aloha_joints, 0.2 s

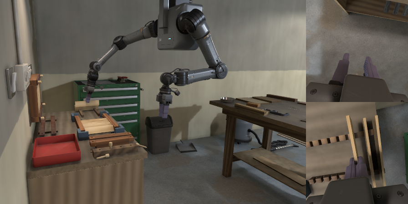R joints 68 54 -113 65 -33 1 107, 523 -494 88, 25 0 -97, -2 -100 -1, 5. L joints -39 0 6 128 -22 -83 16, 227 260 126, 11 3 -99, -4 -100 -4, 35. Torso joints 630. Base. Camera 819 1388 458, -42 -89 -20, -91 42 2
[-0.687, 0.007, 0.108, 2.242, -0.387, -1.440, 0.273, 0.37, 1.181, 0.943, -1.978, 1.127, -0.575, 0.012, 1.865, 0.05, 0.630, 0.000, 0.000, 0.000]

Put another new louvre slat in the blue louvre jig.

[-0.687, 0.005, 0.112, 2.243, -0.388, -1.441, 0.270, 0.37, 1.217, 0.990, -1.925, 1.237, -0.628, 0.030, 1.897, 0.00, 0.630, 0.000, 0.000, 0.000]
